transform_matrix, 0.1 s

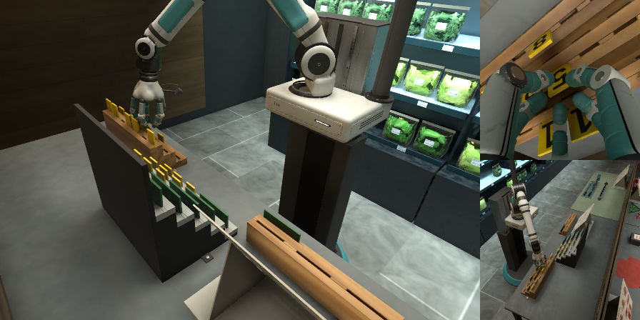R 484 -361 135, 14 0 -99, 99 0 14, 32, tips 0 -24 146, 23 -7 147, 14 20 147, -14 19 147, -23 -7 147. Base. Camera 925 573 627, -58 -61 -55, -74 68 3
matrix: 0.003 0.991 0.137 0.484 1.000 -0.003 0.000 -0.361 0.001 0.137 -0.991 0.135; gripper: 0.032; thumb: 0.000 -0.024 0.146; index: 0.023 -0.007 0.147; middle: 0.014 0.020 0.147; ring: -0.014 0.019 0.147; little: -0.023 -0.007 0.147
base: 0.000 0.000 0.000

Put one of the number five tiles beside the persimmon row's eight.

matrix: 0.003 0.991 0.137 0.483 1.000 -0.003 0.001 -0.361 0.001 0.137 -0.991 0.123; thumb: 0.000 -0.025 0.146; middle: 0.014 0.019 0.147
